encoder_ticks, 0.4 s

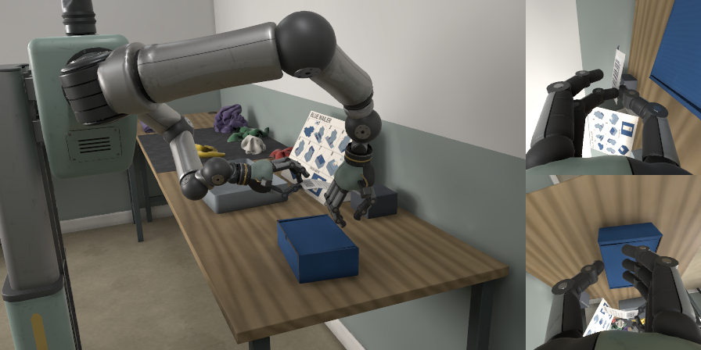R joints 104 33 -122 89 -53 20 -22, 590 -159 995, 0 26 -97, -99 15 4, 26, tips 0 -23 145, 23 21 146, 0 21 147, -23 21 146. L joints 49 33 -109 115 83 -50 22, 570 81 1017, 97 -13 -22, -22 3 -98, 0, tips 0 13 144, 23 -23 147, 0 0 138, -23 -23 147. Torso joints 827. Base. Camera 58 -1114 1425, 31 91 -29, 94 -33 -5
3231,2425,664,3056,1442,2281,1793,26,0,-23,145,23,21,146,0,21,147,-23,21,146,2602,2428,805,3359,2993,1484,2298,0,0,13,144,23,-23,147,0,0,138,-23,-23,147,827,0,0,2048

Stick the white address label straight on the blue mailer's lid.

3229,2423,663,3053,1443,2281,1792,26,0,-23,145,23,21,146,0,21,146,-23,21,146,2366,2274,1018,3304,2964,1599,2092,0,0,-3,137,23,-23,147,0,10,132,-23,-23,147,828,0,0,2048
